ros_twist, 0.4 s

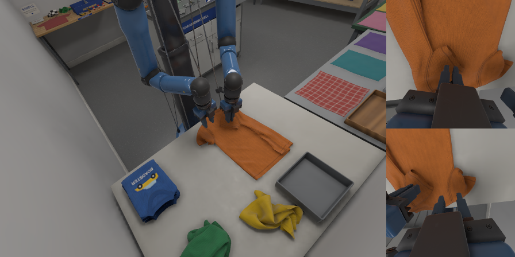R 324 -147 110, -1 5 -100, 1 -100 -5, 30. L 346 -29 51, 0 -12 -99, -21 -97 12, 10. Base. Camera 798 -467 796, -56 28 -78, 61 78 -16

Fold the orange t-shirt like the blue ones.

right_twist: {linear: {x: 0.002, y: 0.000, z: 0.007}, angular: {x: 0.00, y: 0.00, z: 0.00}}
right_gripper: {position: 0.030}
left_twist: {linear: {x: 0.131, y: 0.015, z: 0.074}, angular: {x: 0.12, y: -0.07, z: 0.19}}
left_gripper: {position: 0.020}
cmd_vel: {linear: {x: 0.000, y: 0.000}, angular: {z: 0.000}}
